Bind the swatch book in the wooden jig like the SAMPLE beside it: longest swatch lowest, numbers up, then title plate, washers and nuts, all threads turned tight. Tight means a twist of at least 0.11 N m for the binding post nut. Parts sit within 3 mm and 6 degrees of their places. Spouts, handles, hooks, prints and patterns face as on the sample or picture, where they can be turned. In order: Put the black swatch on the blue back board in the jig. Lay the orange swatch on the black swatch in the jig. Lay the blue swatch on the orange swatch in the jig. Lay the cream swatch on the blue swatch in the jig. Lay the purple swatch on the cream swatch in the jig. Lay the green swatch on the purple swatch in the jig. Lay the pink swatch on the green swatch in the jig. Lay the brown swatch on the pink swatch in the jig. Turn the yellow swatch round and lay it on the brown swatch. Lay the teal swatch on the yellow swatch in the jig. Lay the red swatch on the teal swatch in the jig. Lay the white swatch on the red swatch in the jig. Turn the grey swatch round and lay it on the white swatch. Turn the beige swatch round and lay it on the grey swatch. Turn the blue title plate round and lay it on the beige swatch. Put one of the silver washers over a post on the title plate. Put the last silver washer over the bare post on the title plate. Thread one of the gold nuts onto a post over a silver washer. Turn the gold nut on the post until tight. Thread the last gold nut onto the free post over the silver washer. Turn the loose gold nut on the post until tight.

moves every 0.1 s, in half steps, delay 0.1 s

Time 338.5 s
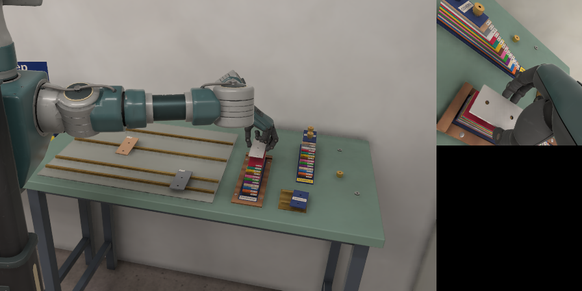C529 R540673571501600499598499479043t514516624i523574625m506574625r491540564l479539557e512605495

R499500497
hold
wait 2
R496502498
R497506497
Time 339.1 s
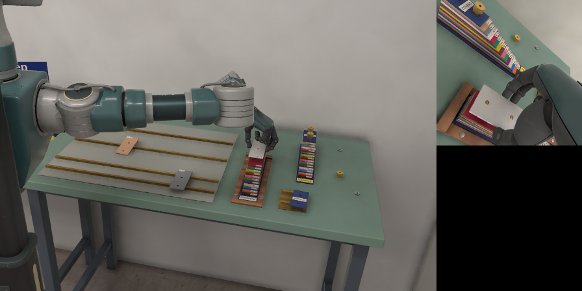C529 R540673571501600499598499479043t514516624i523574625m506574625r491540564l479539557e512605495

R497508497500498500500
R499508497
R498506499
R496506498
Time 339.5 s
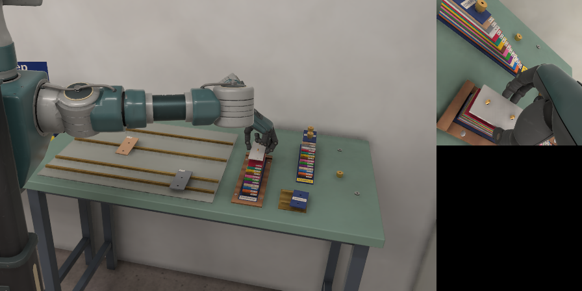C529 R540675571501600499598499480043t514516624i523574625m506574625r491540564l479539557e512605495

R496508498
R499508497
R498510499
R498510499
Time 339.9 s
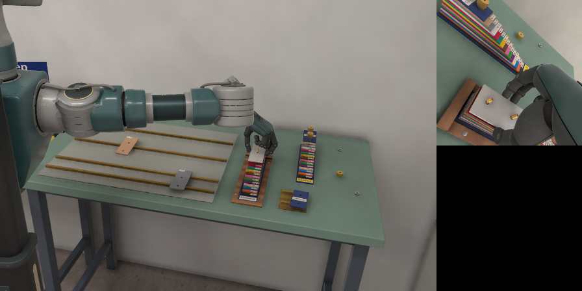C529 R540677571501600499598499480043t514516624i523574625m506574625r491540564l479539557e512606495

Rt500501500m500499500
R497500497t500499500i500501500m500501500
Rt500498500i500502500m500502500
Rt500498500i500503500m500502500
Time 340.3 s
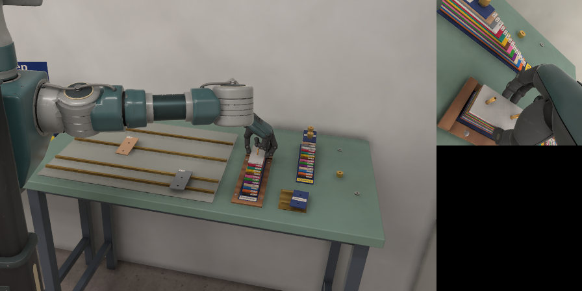C529 R540679571501600499598499480044t514515625i523574625m506574626r491540564l479539557e512606496

Rt500497500i500504500m500503500
Ri500505500m500506500r500500501l500500501
hold
Rt501500500r500500502l500500502
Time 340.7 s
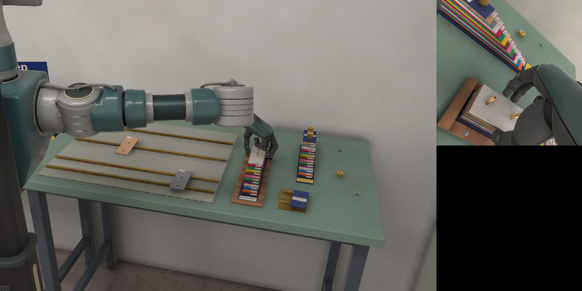C529 R540679571501600499598499480053t514512625i523580625m506580626r491540565l479539558e512606496

hold
hold
hold
R498482499
R496462498
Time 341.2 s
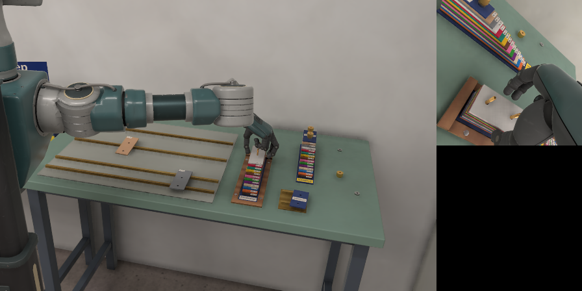C529 R540676571501600499598499480053t515513624i523581625m506581626r491540566l479539560e512606495

R492442494501506498500
R483436488500516500500
R470454485500538500500
R459478480500560500500
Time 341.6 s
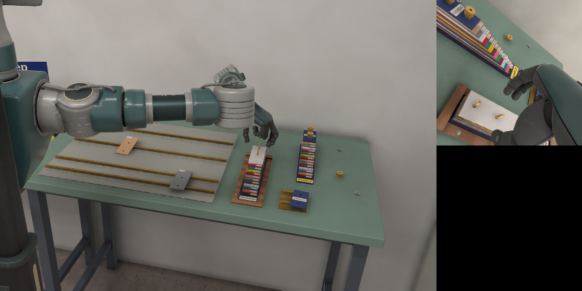C529 R537666569501600500594499466053t515513624i523581625m506581626r491540566l479539560e512605495

R452492479500570500500
R449498476498574499500e490488544
R448500473497574501500e491488535
R448498473499572502500
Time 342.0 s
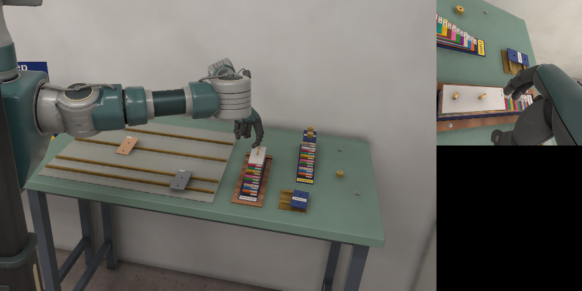C529 R525665564501600499558499419053t515513624i523581625m506581626r491540566l479539560e510602503

R450498474500572500500
R449500476500574500500
R449500476499574502500
R449500476499574502500e498484499
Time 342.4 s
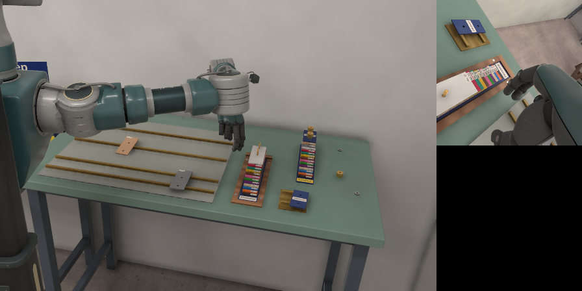C529 R516665560501600499515499401053t515513624i523581625m506581626r491540566l479539560e510601505

R448500473500574500500
R448500473500574500500
R448502473499574502500
R448502473499574502500
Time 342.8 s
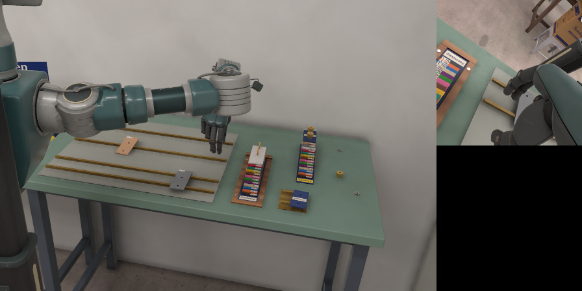C529 R506665554501600499461499408053t515513624i523581625m506581626r491540566l479539560e511602500

R446502473500574500500
R446504473500574500500
R446502473501572503500
R448504473501574503500
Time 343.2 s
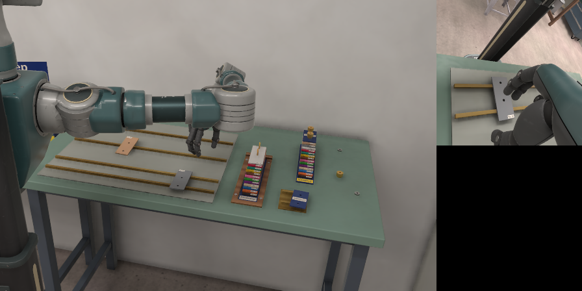C529 R495666549500600499419500441053t515513624i523581625m506581626r491540566l479539560e513607487

R448504475502574501500
R448504475500574500500e491542414
R450506474500574500500e485548413
R456514477501570503500
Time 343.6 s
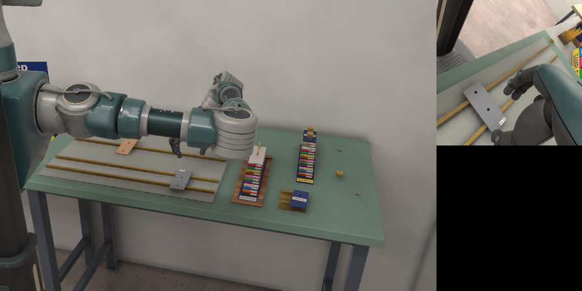C529 R484667543501600499400501493053t515513624i523581625m506581626r491540566l479539560e511615469

R464536482501552503500
R473554486500532500500
R485552494500514500500
R494540498e498506495
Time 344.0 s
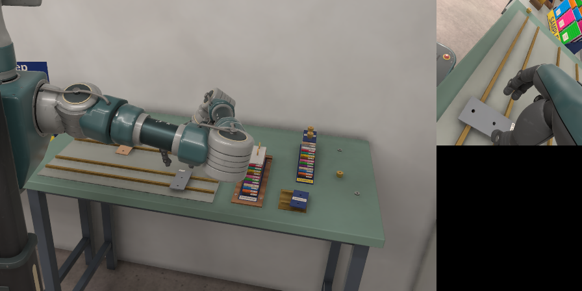C529 R478676540500600499402500520053t515513624i523581625m506581626r491540566l479539560e509618459

R498524499
hold
hold
hold
R502510501
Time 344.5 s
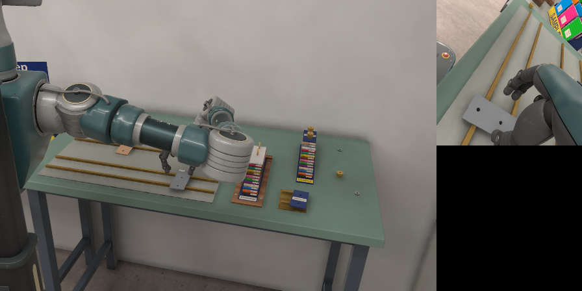C529 R478679540500600500402500520053t515513624i523581625m506581626r491540566l479539560e509619460

R504520500502502501500
R505526498501502503500
R502526496
R500524500e504490506
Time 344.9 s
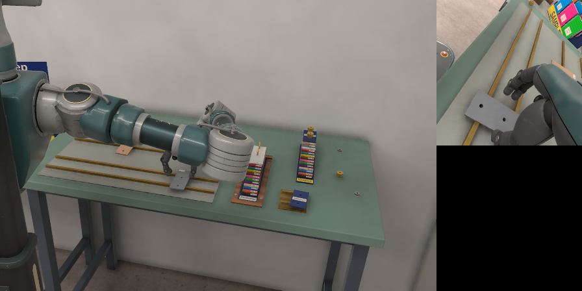C529 R480684540498600500402498521053t515513624i523581625m506581626r491540566l479539560e509618460

R498520499e504488506
R498510499e503488503
R498502499
hold
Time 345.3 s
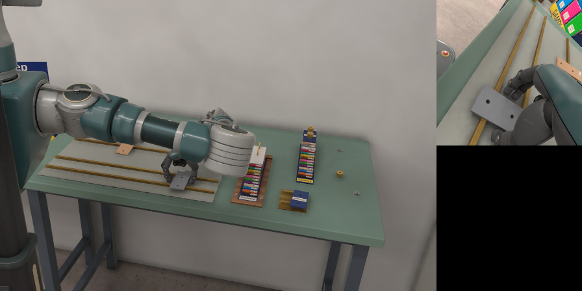C529 R480688540498600500402498521053t515513624i523581625m506581626r491540566l479539560e510616461

Rt500503500i500497500m500497500
Rt500506500i500495500m500495500
Ri500495500m500495500
R496498500t500504500i500495500m500494500
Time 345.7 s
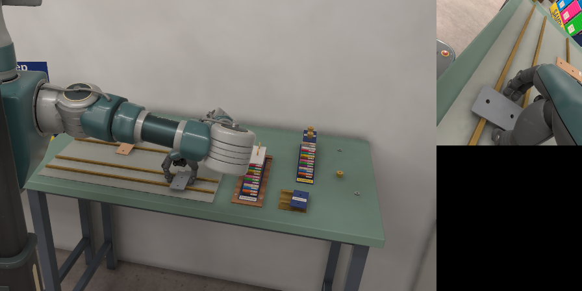C529 R480688540498600500402498521046t515516625i523577625m506578626r491540566l479539560e510616461

Rt500504500i500495500m500495500
R498500499t500500499i500499500m500499500
Rt500502500r499500499l500500499
hold
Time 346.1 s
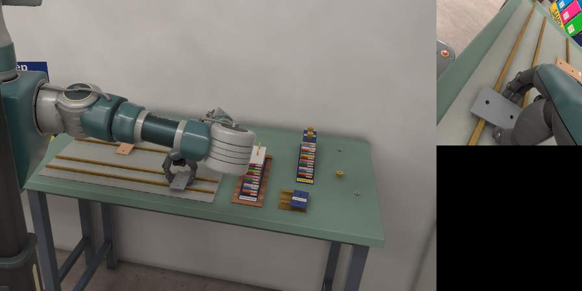C529 R480688541498600500402498521043t515516624i524575626m506575626r491540566l479539560e510616462

Rr500500498
Rl500500499
Rm500499499
R498496499
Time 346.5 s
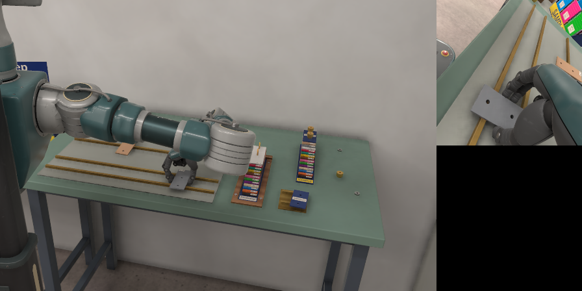C529 R480688540498600500402498521043t515517625i524575626m506575626r490540564l479539558e510616462

R498482499
R496464498
R496438498
R499418497500498500500e495510487
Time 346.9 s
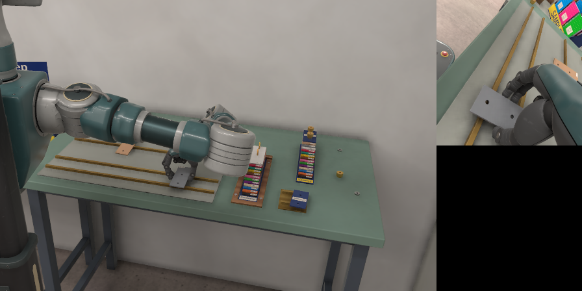C529 R479682540498600500402498521043t515517625i524575626m506575625r490540564l478539558e509616460

R506418502500488500500
R514434508500472500500
R522460514500452500500
R529484519499438502500
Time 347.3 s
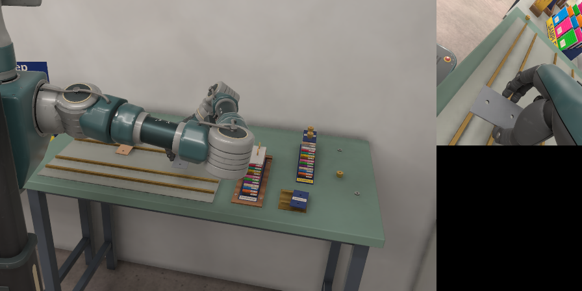C529 R482666542498600501400498506043t515517625i524575626m506575625r490540564l478539558e511615465

R533496521499430502500
R533498519500428500500
R533498519500428500500
R533498519500428500500
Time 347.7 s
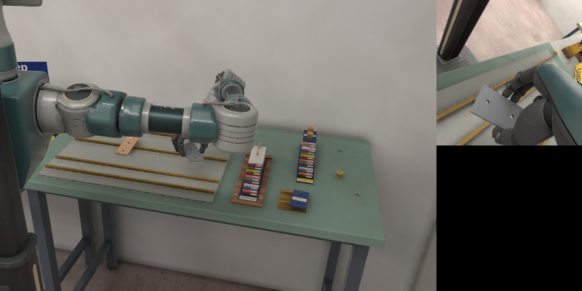C529 R490665546497600499411497455043t515517625i524575626m506575625r490540564l478539558e513608483

R533498519501430498500
R533498519501430498500
R534498517500428500500e491480557
R534498517500428500500e490480548
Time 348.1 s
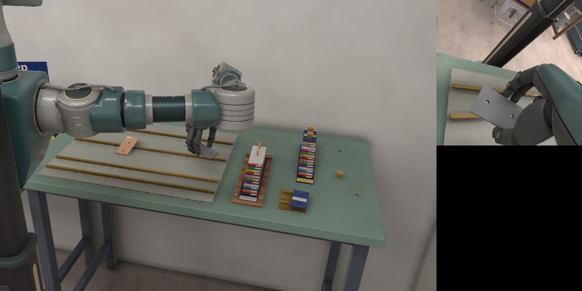C529 R497665551497600498446497416043t515517625i524575626m506575625r490540564l478539558e512604497

R533498519503430499500e491480542
R533498519503430499500e490472533
R534498517500428500500e492474525
R534498517500428500500e494486519
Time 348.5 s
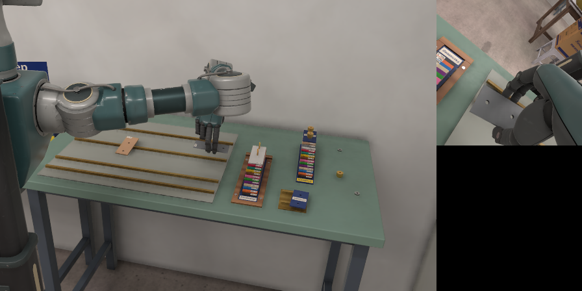C529 R506665555499600497497497400043t515517625i524575626m506575625r490540564l478539558e510599504

R533500519500428500500
R533500519503428499500
R534500517503428499500
R534500517500430500500
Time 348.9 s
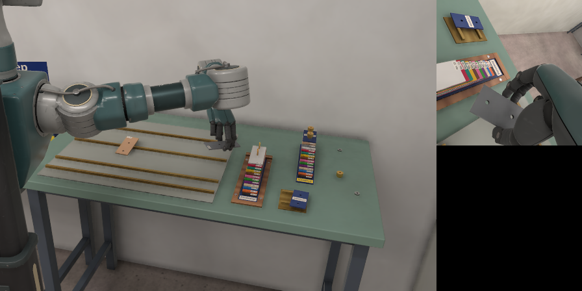C529 R514665560500600496550497413043t515517625i524575626m506575625r490540564l478539558e510599503

R533500519500430500500
R534500517502428501500
R532502516502428501500
R528504512503434499500
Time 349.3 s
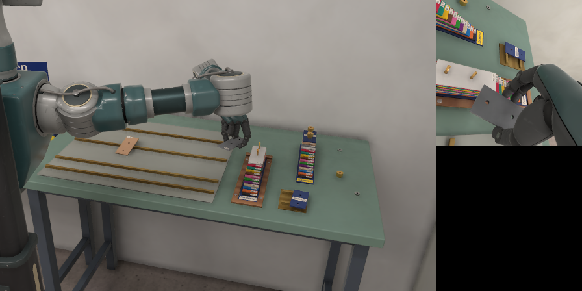C529 R522665564501600496587497451043t515517625i524575626m506575625r490540564l478539558e512602496

R520510509503454499500
R515514506500474500500
R507510505
hold
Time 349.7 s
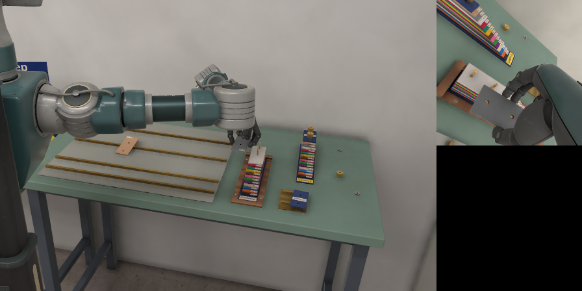C529 R526668566502600496598497479043t515517625i524575626m506575625r490540564l478539558e512604492

R497500497503500499500
hold
R497498497
R500498500
